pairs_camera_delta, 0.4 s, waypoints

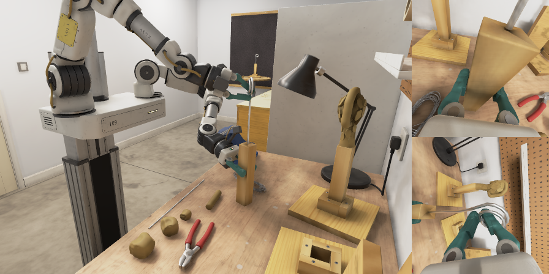R 117 -120 700, 92 39 2, 37 -85 -37, 3. L 126 100 784, 64 55 -54, -74 22 -64, 37. Camera 466, 0 -95 -32

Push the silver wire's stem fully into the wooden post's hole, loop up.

R: position x=+2 y=+4 z=+3 rotation rx=+0.1 ry=+0.0 rz=+0.0 grip=-3 | L: position x=-1 y=+0 z=+0 rotation rx=+0.0 ry=+0.3 rz=+0.5 grip=-36
